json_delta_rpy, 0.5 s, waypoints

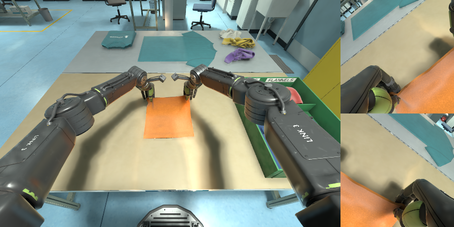R 679 -89 878, -17 7 -98, 98 5 -17, 0, tips 12 48 121, 21 55 125, 2 57 126, -12 50 122, -27 51 110. L 670 101 875, -18 -8 -98, -98 5 18, 0, tips 10 -49 121, 20 -53 125, 4 -57 126, -12 -50 122, -28 -52 109. Base. Head 0 50. Camera 104 0 1439, 64 0 -77, 0 -100 0

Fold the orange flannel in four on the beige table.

{"right": {"position": {"x": -33.9, "y": -1.9, "z": 14.0}, "rotation": {"roll": 0.7, "pitch": -10.3, "yaw": 0.0}, "thumb": {"thumb_x": 7.6, "thumb_y": 25.8, "thumb_z": -14.4}, "index": {"index_x": -1.3, "index_y": -19.9, "index_z": -9.4}, "middle": {"middle_x": 2.0, "middle_y": -11.8, "middle_z": -5.2}, "ring": {"ring_x": 0.0, "ring_y": 0.7, "ring_z": 0.0}, "little": {"little_x": 0.2, "little_y": 0.9, "little_z": 0.0}}, "left": {"position": {"x": -30.1, "y": -1.6, "z": 15.1}, "rotation": {"roll": -0.9, "pitch": -10.8, "yaw": 0.1}, "thumb": {"thumb_x": 9.9, "thumb_y": -26.4, "thumb_z": -15.3}, "index": {"index_x": -0.2, "index_y": 16.9, "index_z": -8.1}, "middle": {"middle_x": 1.2, "middle_y": 12.5, "middle_z": -5.6}, "ring": {"ring_x": 0.0, "ring_y": -1.5, "ring_z": 0.0}, "little": {"little_x": 0.2, "little_y": -0.9, "little_z": 0.0}}, "base": {"forward": 0.0, "left": -0.5, "turn_left": 0.0}}
